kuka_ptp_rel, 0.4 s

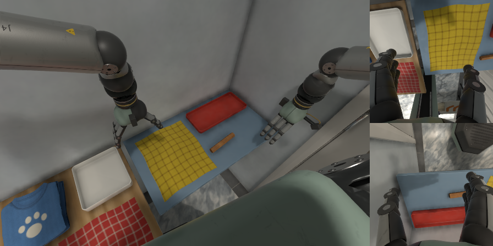R joints 13 105 -37 110 -60 10 2, 345 -547 139, 2 9 -100, -23 97 8, 126, tips 0 -75 145, 23 74 147, 0 74 147, -23 74 147. L joints 120 5 -120 101 -58 24 -85, 484 -13 231, 0 0 -100, 0 -100 0, 126, tips 0 76 145, 23 -74 147, 0 -74 147, -23 -74 147. Torso joints 785. Base. Head -23 52. Camera 123 -33 705, 56 -24 -79, -39 -92 0

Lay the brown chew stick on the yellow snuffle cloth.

R: PTP_REL {A1 13.51, A2 -6.96, A3 -10.86, A4 1.08, A5 -3.88, A6 -3.01, A7 -12.17}
L: PTP_REL {A1 0.40, A2 0.09, A3 0.19, A4 -0.02, A5 -0.19, A6 0.45, A7 -0.08}
SET_torso({t1 -4.0})
